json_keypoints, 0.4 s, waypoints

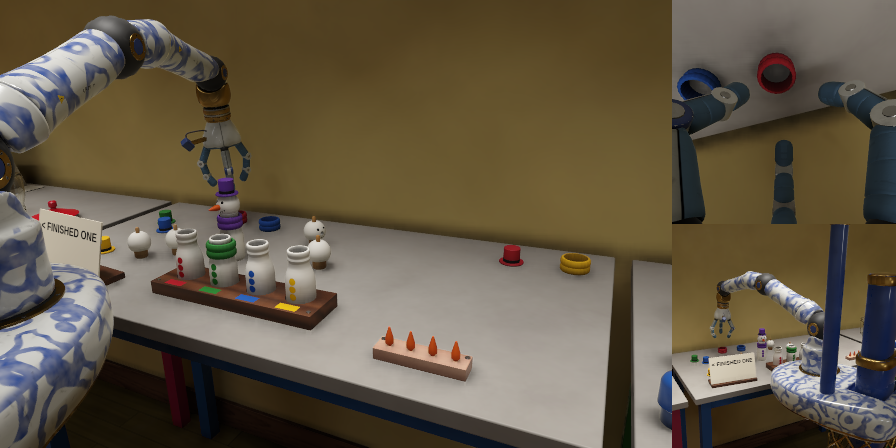R 723 -98 107, 13 -3 -99, 92 37 11, 65, tips 0 -40 146, 35 20 147, -35 20 146. Base. Camera -470 -480 392, 94 10 -31, 9 -99 -4
{"arm": {"points": [706.7, -94.9, 225.9, 683.7, -113.7, 102.2, 761.6, -82.1, 111.8], "thumb": [0.0, -40.3, 146.3], "index": [35.0, 20.1, 146.5], "middle": [-35.0, 20.2, 146.5]}, "base": [0.0, 0.0, 0.000]}

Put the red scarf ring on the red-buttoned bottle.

{"arm": {"points": [707.1, -100.0, 137.7, 686.1, -119.6, 13.8, 763.7, -87.9, 24.4], "thumb": [0.0, -40.0, 146.3], "index": [35.1, 20.1, 146.4], "middle": [-35.0, 20.3, 146.4]}, "base": [-0.3, -0.6, 0.000]}
